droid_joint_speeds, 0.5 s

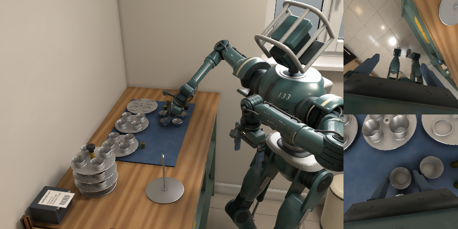R joints 72 106 -104 120 -138 42 69, 339 -536 36, 48 -28 -83, -49 -87 1, 64. L joints 109 42 -89 126 109 -93 84, 329 126 235, 0 0 -100, 0 -100 0, 110. Torso joints 418. Base. Camera 1014 917 1021, -38 -77 -51, -89 46 -4

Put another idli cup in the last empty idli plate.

[0.00, 0.00, 0.00, 0.00, 0.00, 0.00, 0.00, 0.61, 0.00, 0.00, 0.00, 0.00, 0.00, 0.00, 0.00, 0.00, 0.000, 0.000, 0.000, 0.000]
